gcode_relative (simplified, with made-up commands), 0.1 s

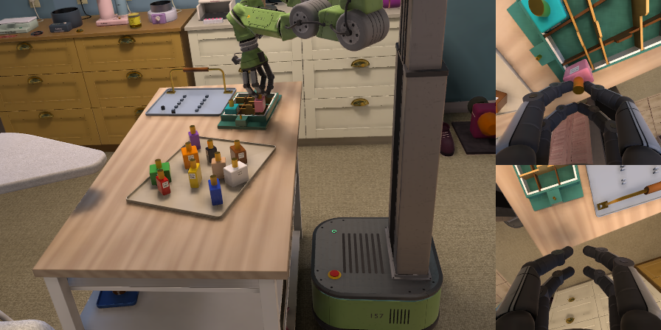R 437 -401 205, 0 0 -100, 94 -34 0, 14, tips 18 -15 146, 18 15 147, -18 15 146, -18 -14 146. L 372 -59 111, -22 15 -97, -56 -83 0, 11, tips 18 13 146, 18 -14 146, -18 -6 143, -18 5 143. Base. Camera 136 1559 768, 17 -85 -49, -99 -14 -9

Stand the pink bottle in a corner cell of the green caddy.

T2 G91 G1 X0.0 Y0.0 Z-8.7 A0.0 B0.0 C0.0 S0.0
